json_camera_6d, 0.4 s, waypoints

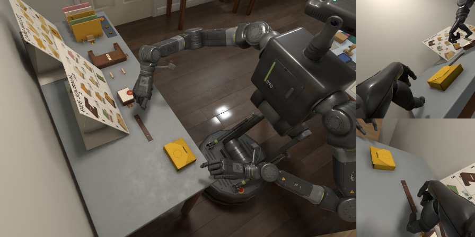R -141 -65 1048, -7 64 76, -23 73 -64, 27, tips 16 18 107, 16 77 107, 6 44 75, -10 40 67, -21 39 59. L 119 199 920, -79 28 55, 62 42 67, 32, tips 15 -14 124, 15 -79 125, 6 -44 75, -10 -40 66, -22 -39 60. Base. Camera 1738, 9 -54 -84
{"right": {"position": [-0.141, -0.065, 1.048], "rotation": [0.971, 0.219, -0.092, -0.226, 0.733, -0.642], "gripper": 0.027, "thumb": [0.016, 0.018, 0.107], "index": [0.016, 0.077, 0.107], "middle": [0.006, 0.044, 0.075], "ring": [-0.010, 0.040, 0.067], "little": [-0.021, 0.039, 0.059]}, "left": {"position": [0.119, 0.199, 0.920], "rotation": [0.044, -0.866, 0.499, 0.616, 0.417, 0.669], "gripper": 0.032, "thumb": [0.015, -0.014, 0.124], "index": [0.015, -0.079, 0.125], "middle": [0.006, -0.044, 0.075], "ring": [-0.010, -0.040, 0.066], "little": [-0.022, -0.039, 0.060]}, "base": [0.000, 0.000, 0.000]}

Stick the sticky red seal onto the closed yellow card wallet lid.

{"right": {"position": [-0.205, -0.132, 1.076], "rotation": [0.861, 0.459, -0.220, -0.500, 0.684, -0.531], "gripper": 0.028, "thumb": [0.016, 0.018, 0.107], "index": [0.016, 0.077, 0.107], "middle": [0.005, 0.044, 0.074], "ring": [-0.010, 0.040, 0.066], "little": [-0.021, 0.039, 0.060]}, "left": {"position": [0.130, 0.215, 0.902], "rotation": [0.228, -0.810, 0.541, 0.528, 0.570, 0.630], "gripper": 0.032, "thumb": [0.015, -0.015, 0.124], "index": [0.015, -0.079, 0.125], "middle": [0.006, -0.044, 0.074], "ring": [-0.010, -0.040, 0.066], "little": [-0.021, -0.039, 0.060]}, "base": [0.000, 0.000, 0.000]}
